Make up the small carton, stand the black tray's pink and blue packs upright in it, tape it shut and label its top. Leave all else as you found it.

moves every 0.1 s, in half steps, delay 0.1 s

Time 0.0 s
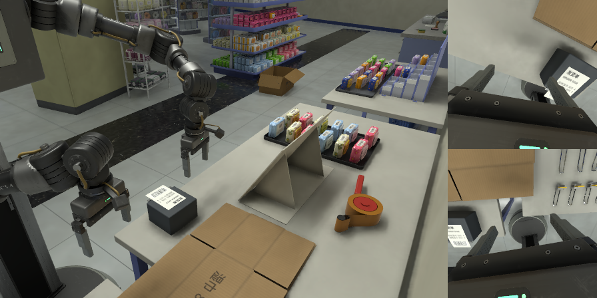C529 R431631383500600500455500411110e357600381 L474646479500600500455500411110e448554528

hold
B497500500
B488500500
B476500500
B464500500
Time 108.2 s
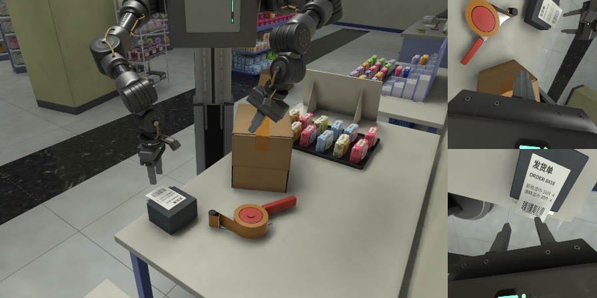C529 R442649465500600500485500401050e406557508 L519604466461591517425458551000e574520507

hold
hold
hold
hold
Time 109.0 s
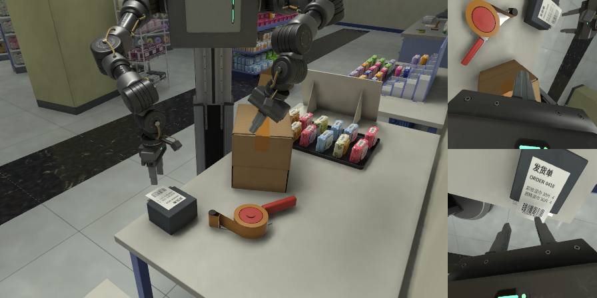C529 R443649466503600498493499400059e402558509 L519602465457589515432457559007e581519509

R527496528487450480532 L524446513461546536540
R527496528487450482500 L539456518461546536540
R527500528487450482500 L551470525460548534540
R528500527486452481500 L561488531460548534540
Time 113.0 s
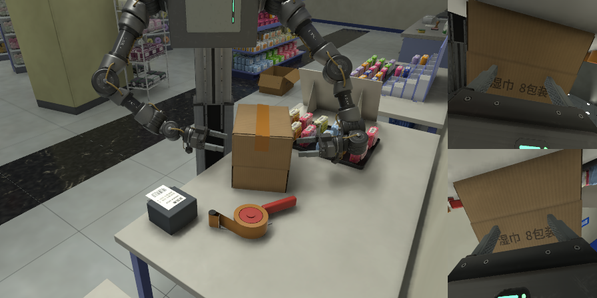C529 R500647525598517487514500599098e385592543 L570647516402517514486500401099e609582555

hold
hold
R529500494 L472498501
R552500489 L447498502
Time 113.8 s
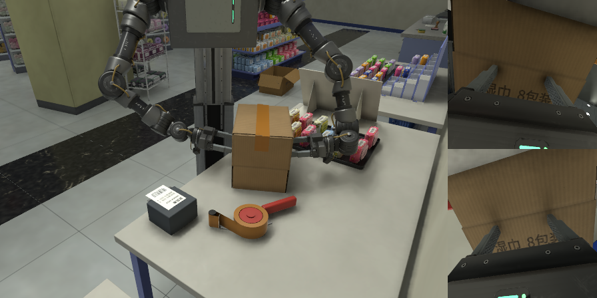C529 R508647523598517487513500599098e392594541 L561647516402517514486500401099e610580553

R508462498506502491500 L489462505509500506500
R510426496514504484500 L488430503519500512500
R510418496522504479500 L489422502529498513500
R510432496531504478500 L490436504535498511500
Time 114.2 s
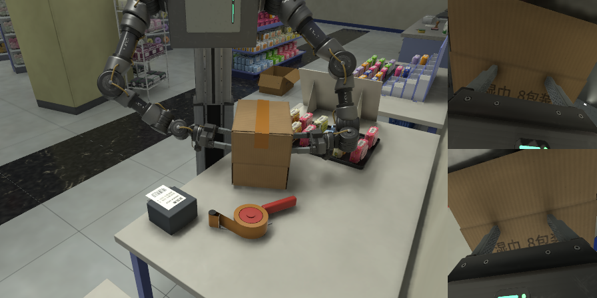C529 R509639523598512488513493599099e389592541 L561638516402512514487507401100e616574553

R510448496535506481500 L490450504540496508500
R510456496537506484500 L489460502541498505500
R508464498539506488500 L489468502540498504500
R508470498540506489500 L489474502539498502500
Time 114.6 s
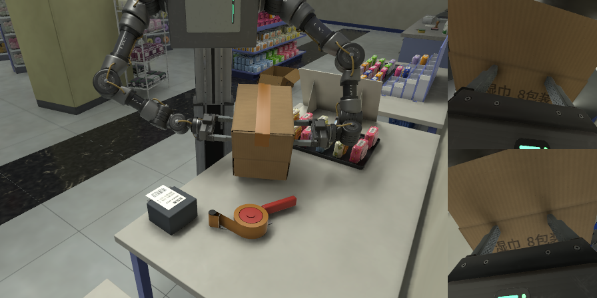C529 R509630523599504488512471595099e387592542 L561630516401504514488530405100e619570555

R508478498541504491500 L489480502539500499500
R508482498541504491500 L489484502540500497500
R508486498542502493500 L489488502540500497500
R508490498541502494500 L491490501540500497500
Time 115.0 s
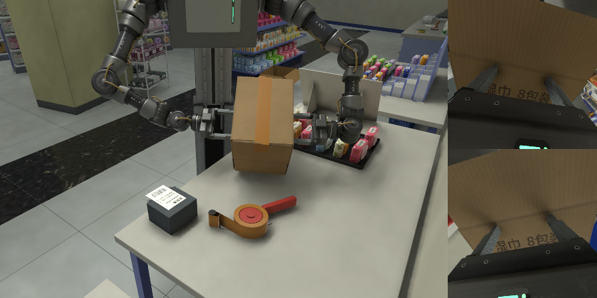C529 R509625523599500487510442581099e385593545 L560625516401501513490558419099e623566556

R509494499541502494500 L491494501540500497500
R509496499541502494500e507504503 L489496502540502497500
R507498500542502495500 L490498504540502497500
R509498499542500495500 L489498502540500497500
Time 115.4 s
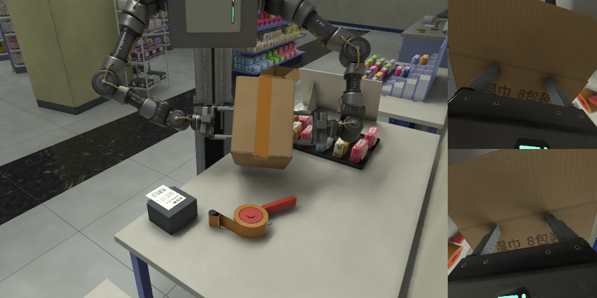C529 R509624523599500487508424565099e385594546 L560625516401501513492576436099e623565556

R509500499542500495500 L489498502540500497500
R509498499542500495500 L489498502540500497500
R507498500542502495500 L489498502540502497500
R507498500542502495500 L489498502539502495500
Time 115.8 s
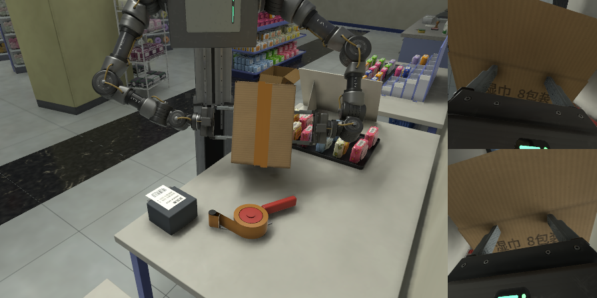C529 R509624523599500487505409541099e385595547 L560625516401500513495591460099e624565556

R507498500541500494500 L489498502539502495500
R509498499541500494500 L489496502540500497500
R509498499542500495500 L492498502540500497500
R510498501540500497500 L490498504540500497500
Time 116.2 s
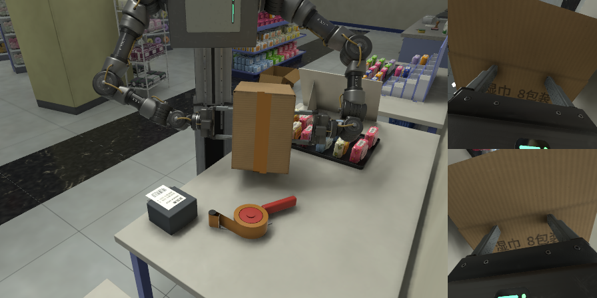C529 R509624523599499487501401514099e385596550 L560625516401500513499599487099e624564556

R508498502542500495500 L489498502540500497500
R507498500541500494500 L489498502539502495500
R507498500541500494500 L488496500539502495500
R507498500541500494500 L489498502540500497500
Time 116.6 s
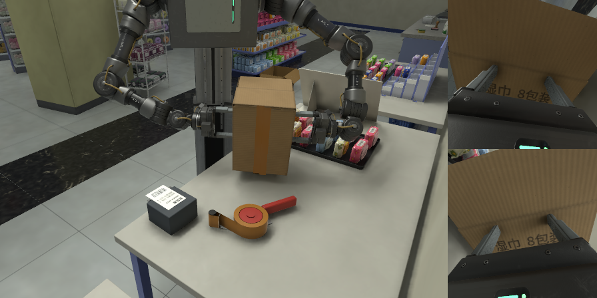C529 R509624523599500486498401486099e385597552 L561625516401500513502599514099e624564556

R508498502542500495500 L489498502540500497500
R510496501542500495500 L491498501540500497500
R510496501541500494500 L491496501539500495500
R508498502541500494500 L489498502539500495500
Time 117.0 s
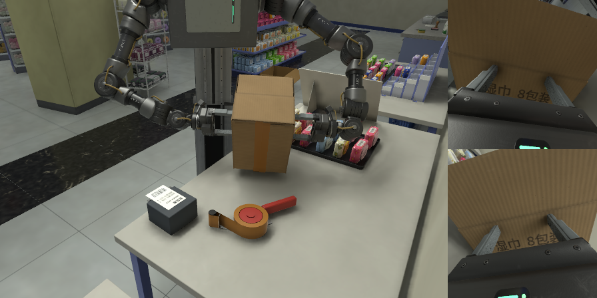C529 R509624523599500486494409459099e385598554 L560625516401500513506591541099e625563556

R508498502541500494500e507504500 L489498502540500497500
R507498500541498494500 L489498502540500497500
R509496499541498494500 L490498499539500495500
R507498500541500494500 L490500499539500495500
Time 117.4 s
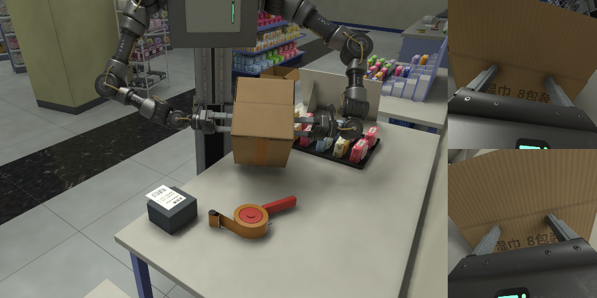C529 R509625523599500486491424436099e385599554 L560624516401500513509576565099e625563556

R508502502542500495500 L491504501539500495500
R508506502542500495500 L489508502541500494500
R508508502542500495500 L489510502541500494500
R508510502540500497500 L489512502540500492500
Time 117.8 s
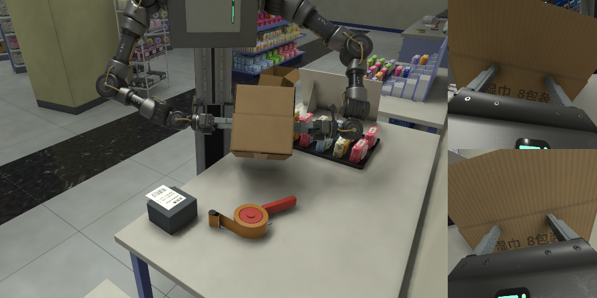C529 R509626523599501486488448415099e386600557 L560626516401501513512551585099e623564555

R507518500541500498500 L491520501539500490500
R507528500542500503500 L491528501539500488500
R507532500541500505500 L491534501538500486500
R508536502541500505500 L492538502537500484500
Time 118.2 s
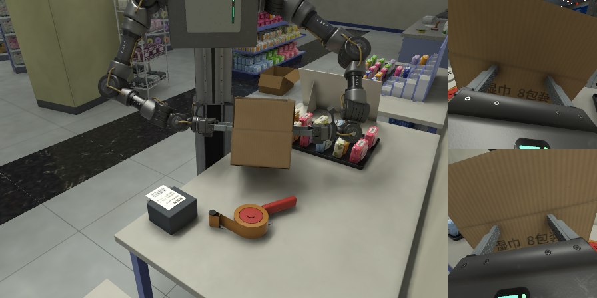C529 R509629522599504485487471405098e387601559 L561629516401503513513529595099e622566554

R507548503539500509500 L492550502534498479500
R507558503536502513500 L492560502530498477500
R506554501523500511500 L491554501519500481500
R507542500510500508500 L490542499
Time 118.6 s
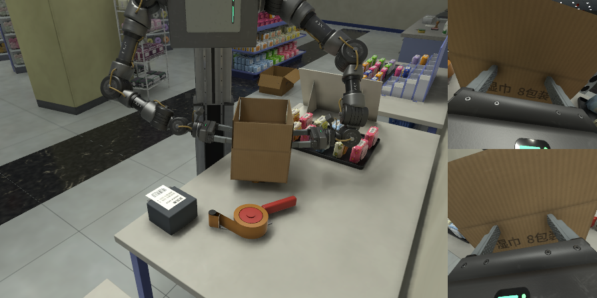C529 R509639523598513486487496401099e389603560 L561639516402513513513504599099e618568551

R507528500502500503500 L491530501
R508518502 L490520504
R508510502 L490510504
hold
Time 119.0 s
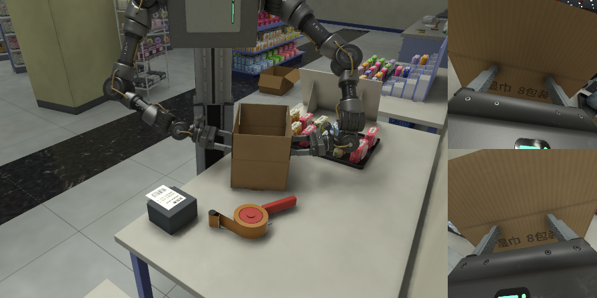C529 R509646523598518487486500401099e391604560 L561646516402517513513500599099e614572549

L491500501500500500500
hold
hold
R497496502 L502500499
R482496504500500500500 L517500497500500500500
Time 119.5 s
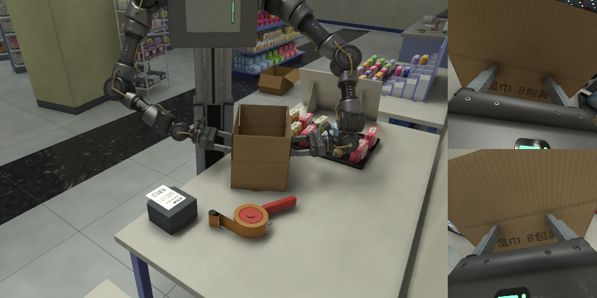C529 R509647523598518487486500401099e392604560 L561646516402517513513500599099e614572549

R453494508500500504500 L547494492500500496500
R429484506501500506500 L565484491499500494500
R418454489501500506500e419456494 L551460492499500494500
R418428470 L521440496
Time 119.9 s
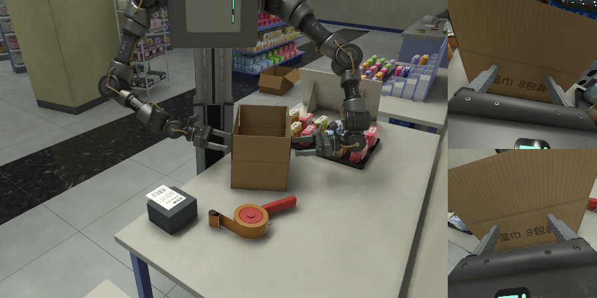C529 R501645524597520487486500401098e384601561 L568645515403519513514500599099e614570548

R413422450 L504426500
R403434442 L500430500
R396446437 L500452500
R395454436
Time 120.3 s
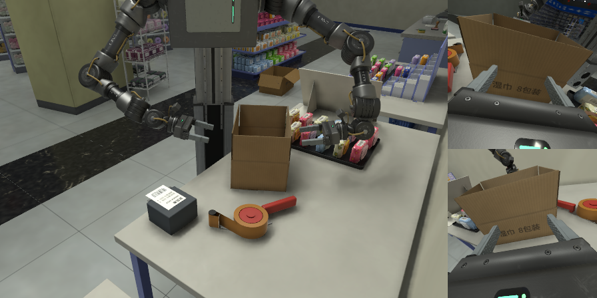C529 R481630514597521486486500401098e365587557 L571631514403521513514500599099e625557552

R392458435
R390460436
R392462435
R392462435
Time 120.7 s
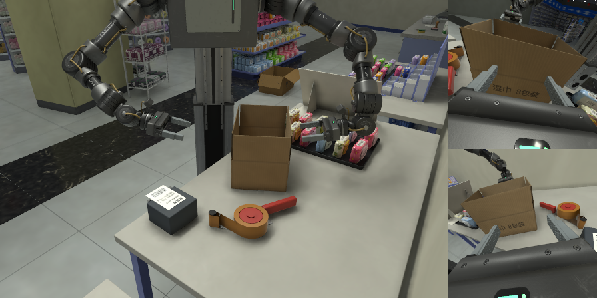C529 R462623503597521487486500401098e357578556 L571630514403521513514500599099e625557552

R392464435
R392464435
R390462431
R396464437
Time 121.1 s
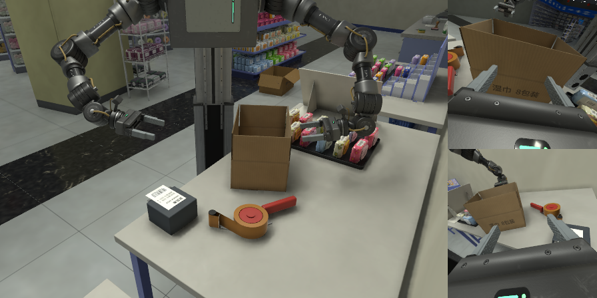C529 R440615489597521487486500401098e350568553 L571630514403521513514500599099e625557552

R427476458
R464488480
hold
R499498498
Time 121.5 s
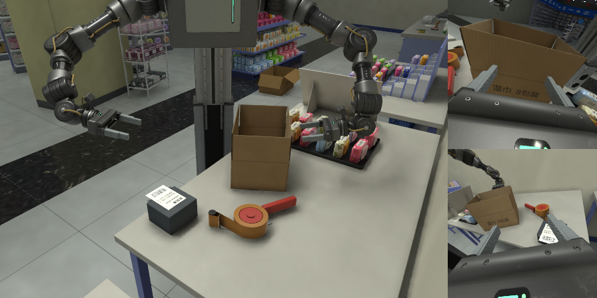C529 R425610480597521487486500401098e349561549 L571630514403521513514500599099e625557552

hold
hold
hold
hold
